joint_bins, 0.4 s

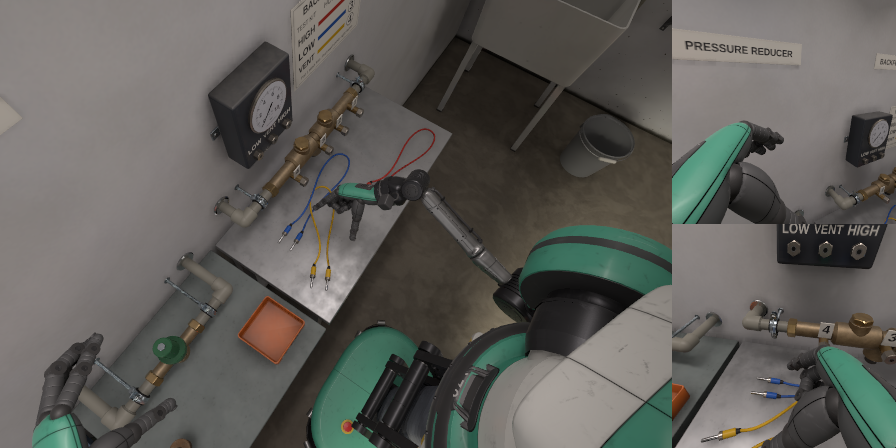R joints -9 11 15 114 46 -67 7, 435 -228 150, 10 57 -82, 99 -11 4, 72, tips 15 -12 123, 16 106 124, 6 44 75, -10 40 66, -22 39 60. L joints 14 54 13 121 89 -59 26, 458 224 488, 21 -73 -65, -91 9 -40, 96, tips 15 12 123, 21 -106 124, 4 -106 125, -13 -107 122, -28 -104 102. Torso joints 407. Base. Camera 273 119 990, 17 -37 -91, -83 -55 7

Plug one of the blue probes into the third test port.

126 123 131 126 134 124 130 191 128 128 128 128 128 128 128 128 128 128 128 128 128 128 128 128 128 128 128 128 128 128 255 128 128 128 128 128 128 128 128 128 128 128 128 128 128 128 128 128 128 128
